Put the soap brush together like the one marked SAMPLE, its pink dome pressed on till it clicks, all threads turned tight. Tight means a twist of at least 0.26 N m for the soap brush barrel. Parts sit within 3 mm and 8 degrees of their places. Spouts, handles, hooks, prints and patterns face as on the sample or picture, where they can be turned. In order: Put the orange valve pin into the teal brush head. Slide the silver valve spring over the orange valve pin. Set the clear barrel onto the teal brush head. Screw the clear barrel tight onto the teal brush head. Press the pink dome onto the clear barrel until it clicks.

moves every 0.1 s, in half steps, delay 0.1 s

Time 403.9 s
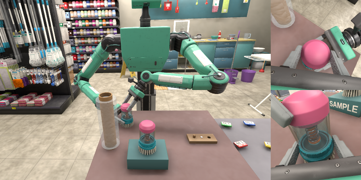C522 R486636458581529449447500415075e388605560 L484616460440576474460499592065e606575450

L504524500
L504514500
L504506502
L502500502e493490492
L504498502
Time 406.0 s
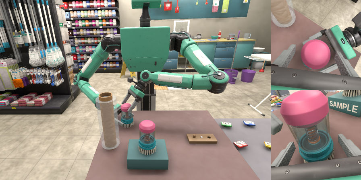C522 R486636458581530449447501415102e388605560 L484616460442577475460500591093e605574449

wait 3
R504498502
hold
hold
R502500502
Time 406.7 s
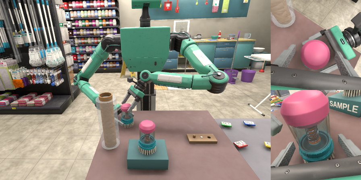C522 R487636457581530449447501415102e388605560 L484616460442577474460500592093e605574449

hold
R500498504 L504496502
R491494509 L508486503
R479490515 L513470507
R466482526 L519452509
R454472533 L523438512
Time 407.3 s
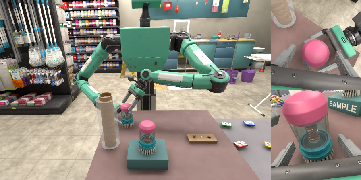C522 R484635459581530449447501415102e386603561 L485613460442577475460500592093e606573449

R446458538 L527426514e519454485
R446450538 L529420514e517448485
R458458529 L525434510e513458489
R473472518 L519458509e510476495
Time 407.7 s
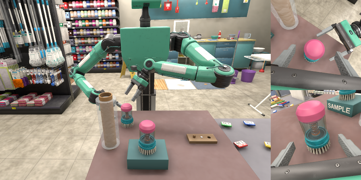C522 R473627466581530449447501415102e378591569 L490598462442577474460500592093e609564446

R489486509 L510480505e506488498
Le502494498
R504498502
hold
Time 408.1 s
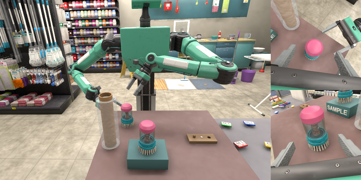C522 R469624468581530450447500415102e376587572 L492593463442577474460500591093e610560446

hold
hold
hold
hold
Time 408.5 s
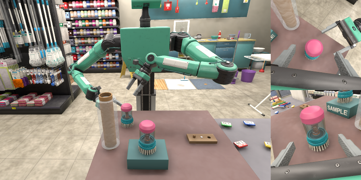C522 R469624468581530450447501415102e376587572 L492593463442577474460500591093e610560445

hold
hold
hold
hold
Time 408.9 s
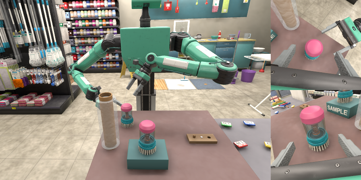C522 R469624468581530450447501415102e376587572 L492593463442577474460500591093e610560445

done
